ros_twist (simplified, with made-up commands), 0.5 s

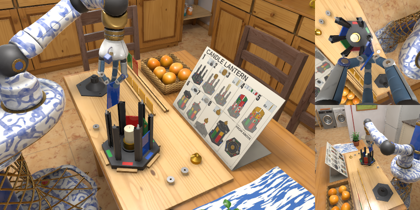R 214 -338 274, -17 -4 -99, -9 100 -2, 0, tips 0 -10 145, 5 4 145, -4 4 145. Base. Camera -291 -900 763, 63 47 -61, 62 -79 3

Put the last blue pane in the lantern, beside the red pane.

twist: {linear: {x: 0.005, y: -0.001, z: -0.024}, angular: {x: 0.00, y: 0.00, z: 0.00}}
gripper: {position: 0.034}
thumb: {thumb_x: 0.000, thumb_y: 0.000, thumb_z: 0.000}
index: {index_x: 0.000, index_y: 0.000, index_z: 0.000}
middle: {middle_x: 0.000, middle_y: 0.000, middle_z: 0.000}
cmd_vel: {linear: {x: 0.000, y: 0.000}, angular: {z: 0.000}}
